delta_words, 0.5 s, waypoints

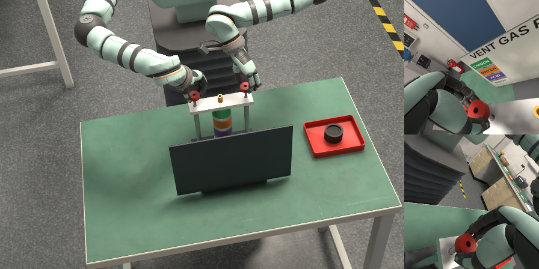R -119 1233 1246, 0 100 1, 65 0 76, 24, tips 12 20 104, 17 57 105, 4 56 105. L 28 1231 1267, -1 100 0, -71 0 70, 24, tips 13 -19 105, 18 -56 106, 3 -55 105. Base. Camera 1479, -6 75 66, 100 8 0

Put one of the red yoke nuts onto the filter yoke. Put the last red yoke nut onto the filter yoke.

R left 2 down 4 near 1 tipaway 0 close 15t501512497i500491498m500495498 L right 1 down 5 away 2 close 15t502486497i499511497m501502499 B500500500
